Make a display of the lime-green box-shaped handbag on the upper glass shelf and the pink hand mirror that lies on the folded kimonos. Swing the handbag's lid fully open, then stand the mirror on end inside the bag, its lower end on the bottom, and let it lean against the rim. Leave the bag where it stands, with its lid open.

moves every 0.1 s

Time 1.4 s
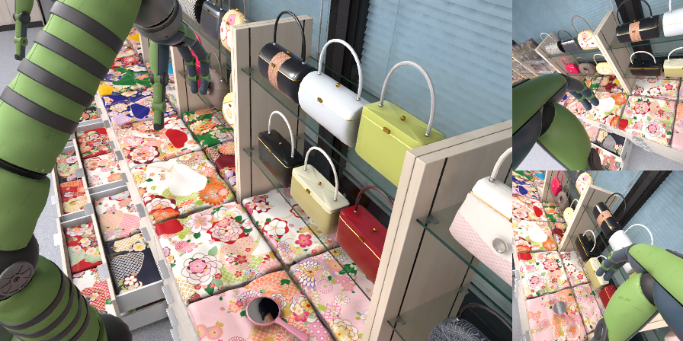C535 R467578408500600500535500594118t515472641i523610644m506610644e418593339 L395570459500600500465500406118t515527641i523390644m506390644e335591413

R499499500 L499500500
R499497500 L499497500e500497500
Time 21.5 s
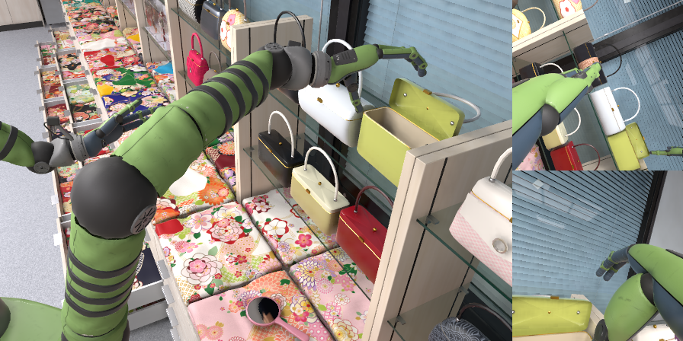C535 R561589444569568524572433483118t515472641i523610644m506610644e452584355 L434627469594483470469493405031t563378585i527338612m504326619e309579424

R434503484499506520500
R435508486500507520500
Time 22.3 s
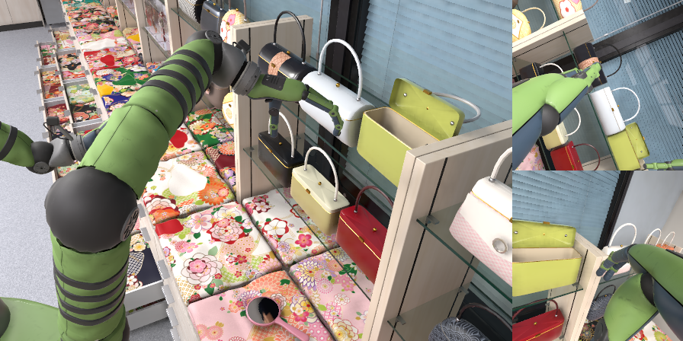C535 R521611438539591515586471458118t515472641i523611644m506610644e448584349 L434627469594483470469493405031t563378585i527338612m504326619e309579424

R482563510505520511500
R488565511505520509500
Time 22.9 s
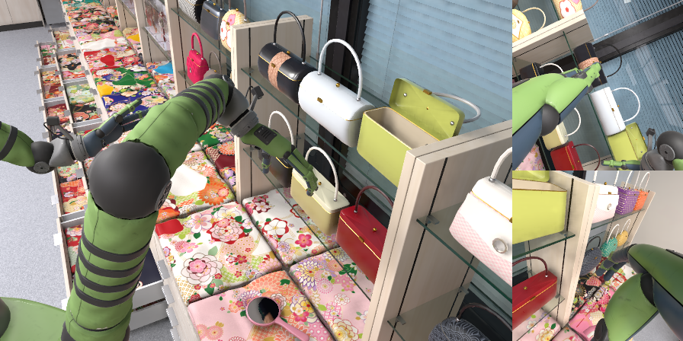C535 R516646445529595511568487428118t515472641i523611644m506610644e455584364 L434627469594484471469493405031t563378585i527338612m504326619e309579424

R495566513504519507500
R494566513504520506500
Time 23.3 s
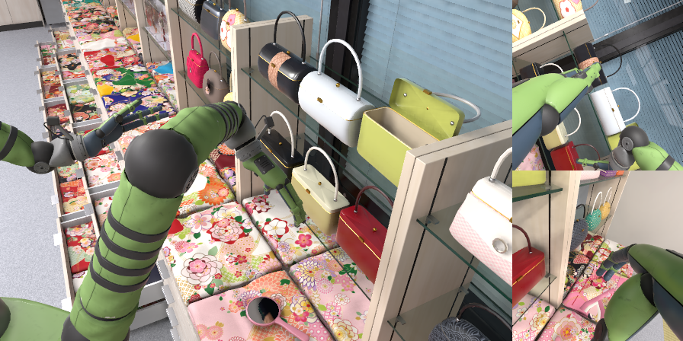C535 R514670450524597509549495413118t515472641i523611644m506610644e463587378 L434627469594484471469493405031t563378585i527338612m504326619e309579424

R495565513503519506500
R494566513503520506500
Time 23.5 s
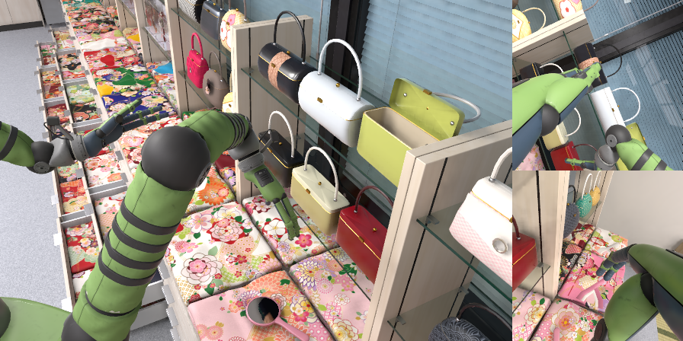C535 R513682452522597508539499408118t515472641i523611644m506610644e467590385 L434627469594484471469493405031t563378585i527338612m504326619e309579424

R495565513503520506500e526525541
R495561512502519505500e525526538
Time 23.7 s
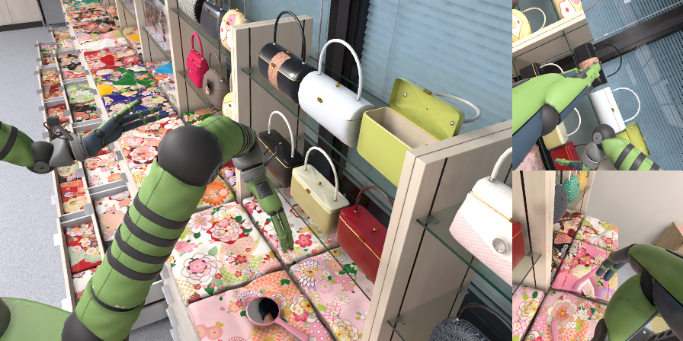C535 R513694455519598507527501404118t515472641i523611644m506610644e471594393 L434627469594484471469493405031t563378585i527338612m504326619e309579424

R495557511502517505500e520525536
R494555511502516505500e505520542
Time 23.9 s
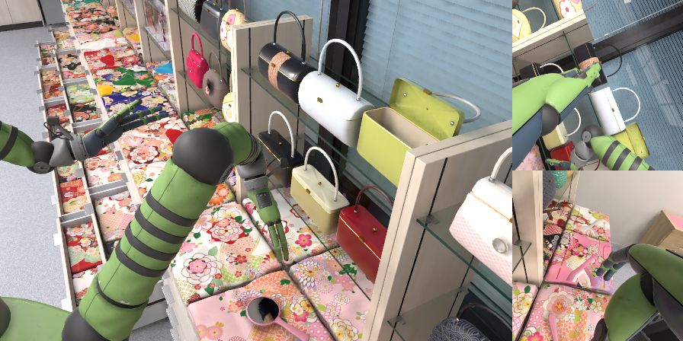C535 R512704456517598505516503401118t515472641i523611644m506610644e475599400 L434627469594484471469493405031t563378585i527338612m504326619e309579424

R494555511502516505500e492518549
R495556512502517504500e486520555
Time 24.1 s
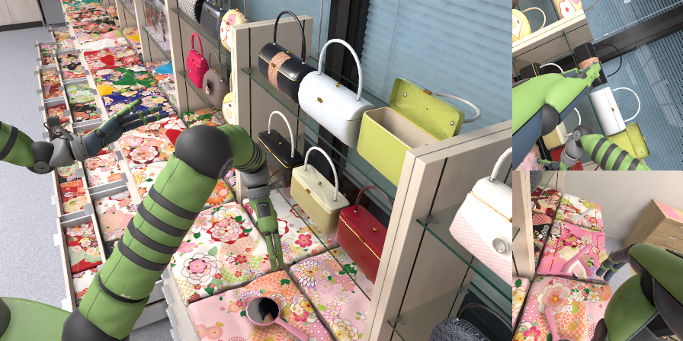C535 R511714459514599505506504400118t515472641i523611644m506610644e475602408 L434627469594484471469493405031t563378585i527338612m504326619e309579424

R496559512501519504500e488527556
R496562513501519504500e492534556
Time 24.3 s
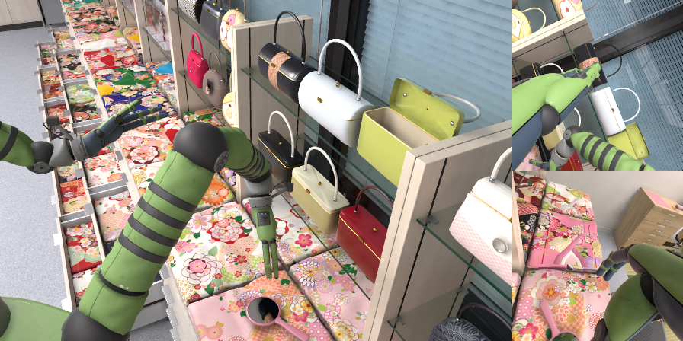C535 R510725461512599504494504400118t515472641i523611644m506610644e472607418 L434627469594484471469493405031t563378585i527338612m504326619e309579424

R495565513501520504500e496541553
R495565513501520504500e500546549
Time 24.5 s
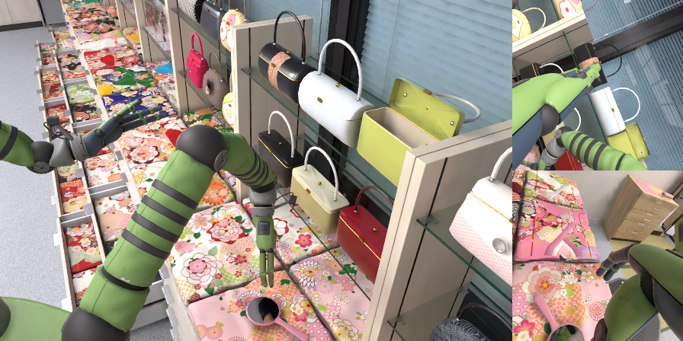C535 R509737463510599503482504402118t515472641i523611644m506610644e471613428 L434627469594484471469493405031t563378585i527338612m504326619e309579424

R495566513501520505500e503551544
R495566513501520505500e504555541
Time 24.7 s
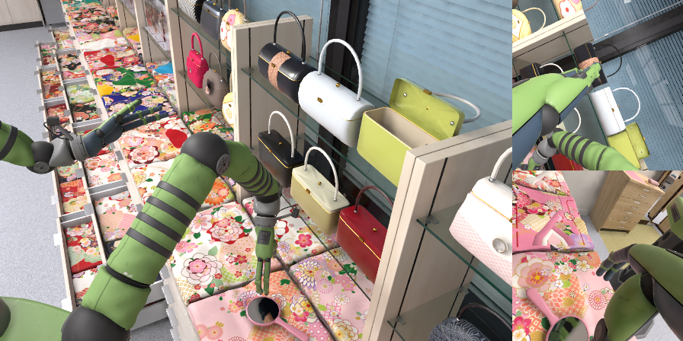C535 R508749466507600502470504405118t515472641i523611644m506610644e471622436 L434627469594484471469493405031t563378585i527338612m504326619e309579424

R495566513500520505500e505560537
R495565513500520504500e504562533
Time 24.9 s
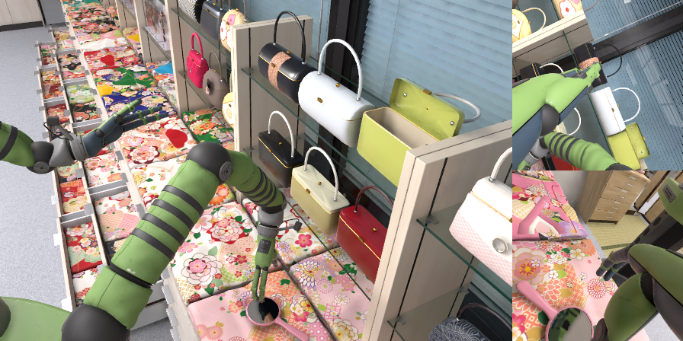C535 R507761468505600500458502409118t515472641i523611644m506610644e472633443 L434627469594484471469493405031t563378585i527338612m504326619e309579424

R495563513500519504500e504563528
R495557512500517504500e502560523
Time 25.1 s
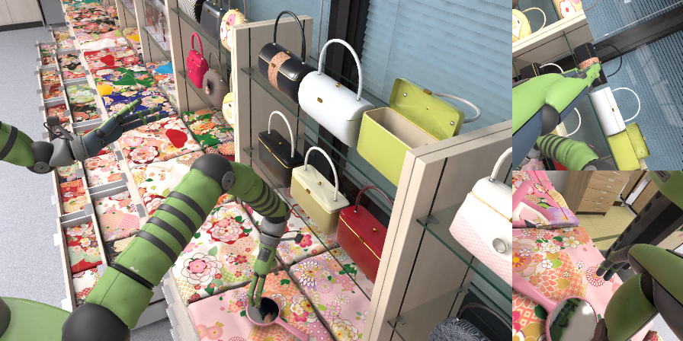C535 R507772471502600499447501415118t515472641i523611644m506610644e473644448 L434627469594484471469493405031t563378585i527338612m504326619e309579424

R496545509500513503500e500549517
R497531506501509502500e500535511
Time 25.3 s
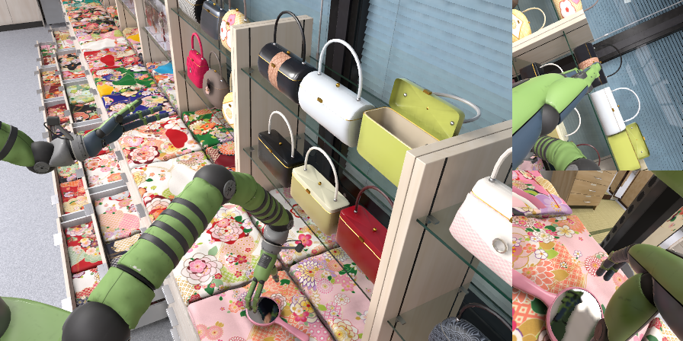C535 R506780472500600499441499419118t515472641i523611644m506610644e473654452 L434627469594484471469493405031t563378585i527338612m504326619e309579424

R498515503501505501500
R499505500
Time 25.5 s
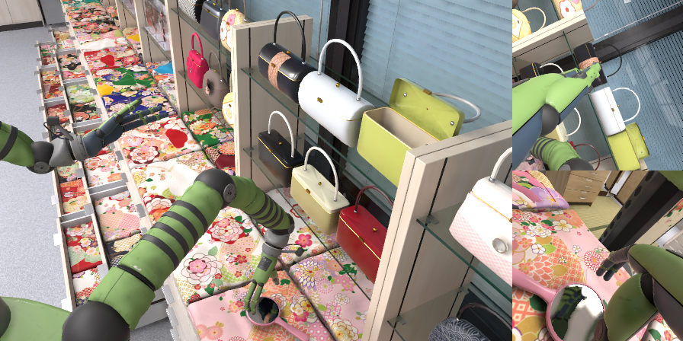C535 R506783473499600499439499421118t515472641i523611644m506610644e473658453 L434627469594484470469493405031t563378585i527338612m504326619e309579424

hold
hold
hold
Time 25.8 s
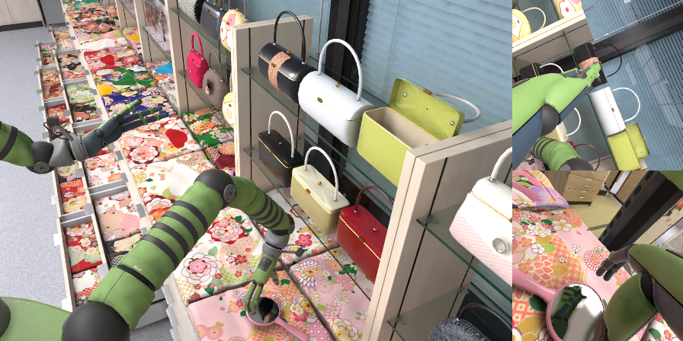C535 R506783473499600500438499421118t515472641i523611644m506610644e473658453 L434627469594483470469493405031t563378585i527338612m504326619e309579424

hold
R500499500
R500500500
hold
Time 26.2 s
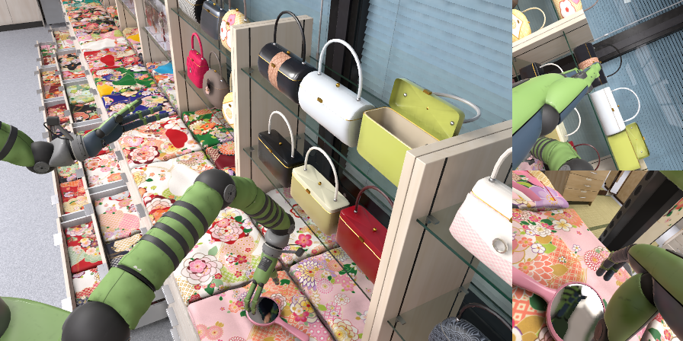C535 R506783473499600500438499421118t515472641i523611644m506610644e473658453 L434627469594483470469493405031t563378585i527338612m504326619e309579424

hold
hold
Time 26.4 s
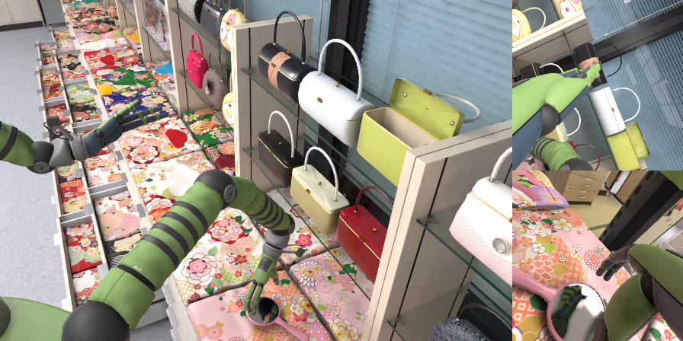C535 R506783473499600500438499421118t515472641i523611644m506610644e473658453 L434627469594483470469493405031t563378585i527338612m504326619e309579424

R498508496e496509505
R496518493e493516508
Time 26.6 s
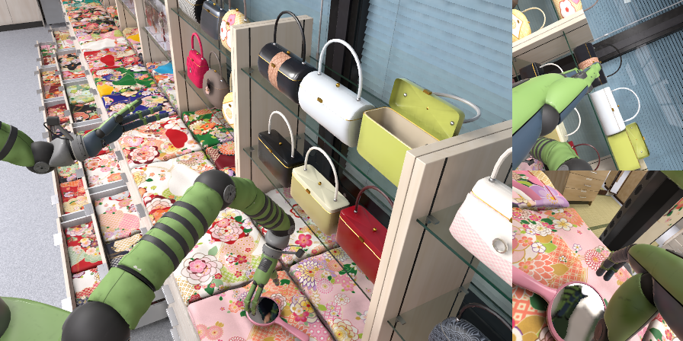C535 R506785472499600500438499421118t515472641i523611644m506610644e473659453 L434627469594483470469493405031t563378585i527338612m504326619e309579424

R495526491499500500500e491525511
R495527491e489526511
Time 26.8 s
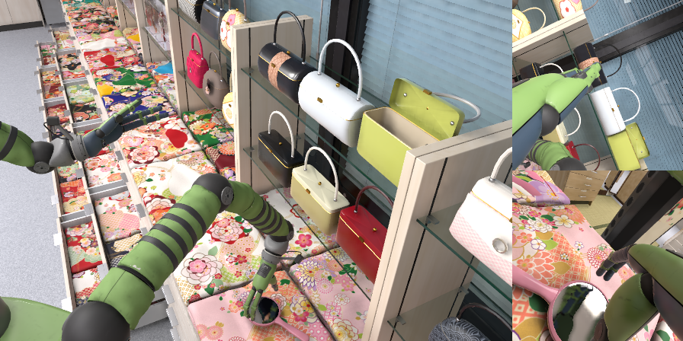C535 R505790471499600499438499421118t515472641i523611644m506610644e471662455 L434627469594483470469493405031t563378585i527338612m504326619e309579424

R496525494e491525509
R498520497e494521506
